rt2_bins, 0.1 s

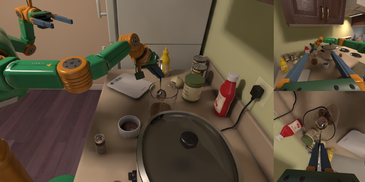R 581 -288 185, 66 -3 -75, -40 83 -38, 7. L 318 23 371, 39 -92 -7, -92 -39 5, 80. Camera 139 -702 544, 49 64 -59, 79 -61 0

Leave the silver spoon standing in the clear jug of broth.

0 128 122 119 141 127 124 255 128 128 128 128 128 128 0
